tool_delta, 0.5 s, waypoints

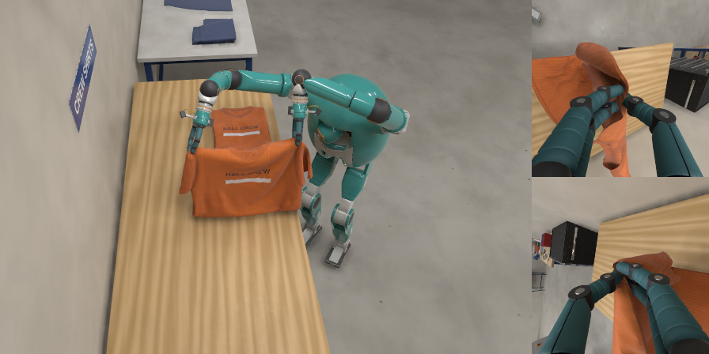R -238 1196 1292, -25 66 -71, -30 64 71, 0, tips 0 -4 145, 12 2 147, -12 4 147. L 155 1188 1342, -2 88 -48, -3 -48 -88, 0, tips 0 7 145, 12 -4 147, -12 -2 147. Base. Camera 2375, 2 72 70, 100 -3 0

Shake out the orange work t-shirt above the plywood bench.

R502529474500500500500t500529480i500477486m500476486 L494466481500500500500t500472482i500524486m500523486 B530522500
